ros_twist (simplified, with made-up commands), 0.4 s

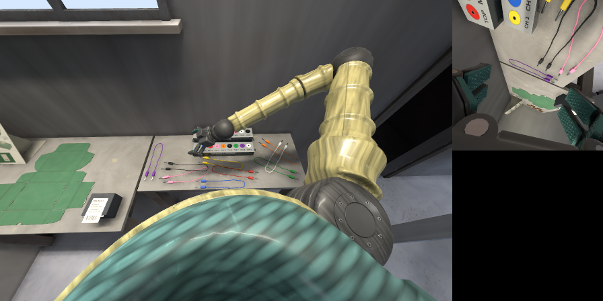R 626 -141 210, 53 52 -67, -80 56 -19, 112. Base. Head -30 54. Camera 113 -38 839, 50 -29 -81, -51 -86 0

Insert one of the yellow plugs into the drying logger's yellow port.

twist: {linear: {x: -0.099, y: -0.041, z: -0.054}, angular: {x: 0.26, y: 0.17, z: -0.09}}
gripper: {position: 0.112}
cmd_vel: {linear: {x: 0.000, y: 0.000}, angular: {z: 0.000}}
head: {pan: 0.00, tilt: 0.00}
